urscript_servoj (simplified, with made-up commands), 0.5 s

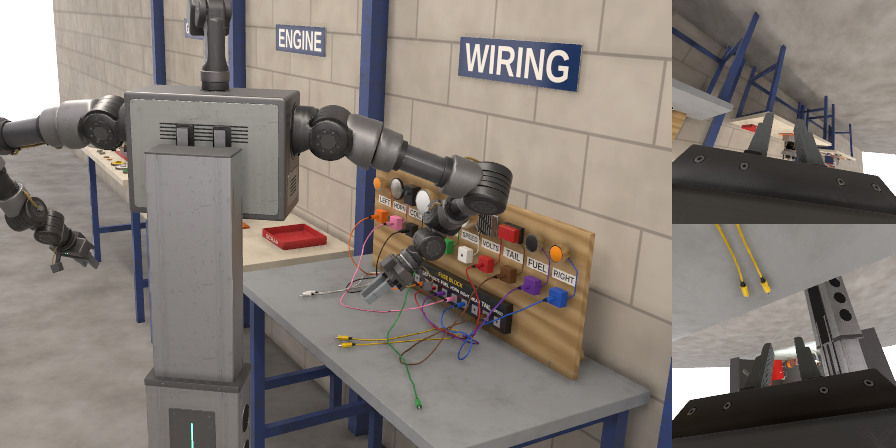R joints 12 74 -50 109 -57 23 -2, 236 -344 155, -23 72 -66, -94 -35 -4, 30. L joints 19 84 -84 110 20 -14 70, 383 487 137, 69 -18 -71, 26 97 0, 30. Torso joints 937. Base. Camera -1596 -484 865, 95 12 -27, 13 -99 3
right: servoj([0.2177, 1.2940, -0.8769, 1.8973, -0.9962, 0.3985, -0.0272])
right: rq_move(186)
left: servoj([0.3238, 1.4578, -1.4673, 1.9224, 0.3476, -0.2521, 1.2190])
left: rq_move(186)
set_torso([0.937])
set_base([0.000, 0.000, 0.0000])

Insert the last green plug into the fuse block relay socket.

right: servoj([0.2518, 1.2708, -1.0021, 1.8789, -1.2261, 0.2828, -0.4150])
